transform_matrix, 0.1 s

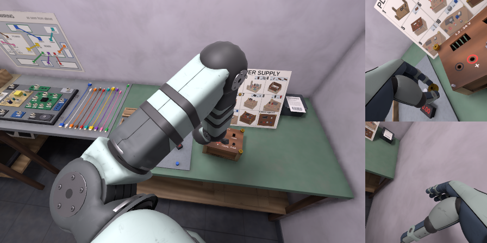R 332 -454 549, 0 0 -100, 100 0 0, 81, tips 13 -10 103, 18 89 104, 3 90 105, -11 90 102. L 461 278 118, -1 1 -100, -71 -70 0, 6, tips 13 -25 105, 14 -50 106, 5 -38 53, -8 -35 47. Base. Head 43 52. Camera 109 50 763, 45 42 -79, 69 -73 0
right matrix: 0.000 1.000 -0.001 0.332 1.000 0.000 0.002 -0.454 0.002 -0.001 -1.000 0.549; gripper: 0.081; thumb: 0.013 -0.010 0.103; index: 0.018 0.089 0.104; middle: 0.003 0.090 0.105; ring: -0.011 0.090 0.102
left matrix: 0.705 -0.710 -0.007 0.461 -0.710 -0.705 0.010 0.278 -0.012 -0.003 -1.000 0.118; gripper: 0.006; thumb: 0.013 -0.025 0.105; index: 0.014 -0.050 0.106; middle: 0.005 -0.038 0.053; ring: -0.008 -0.035 0.047
base: 0.000 0.000 0.000
head: 0.757 0.906

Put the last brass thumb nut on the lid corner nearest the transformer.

right matrix: 0.000 1.000 -0.002 0.332 1.000 0.000 0.002 -0.455 0.002 -0.002 -1.000 0.549
left matrix: 0.819 -0.574 -0.003 0.471 -0.574 -0.819 0.017 0.256 -0.012 -0.012 -1.000 0.119; gripper: 0.000; thumb: 0.014 -0.035 0.101; index: 0.015 -0.040 0.102; middle: 0.005 -0.037 0.053; ring: -0.008 -0.035 0.048
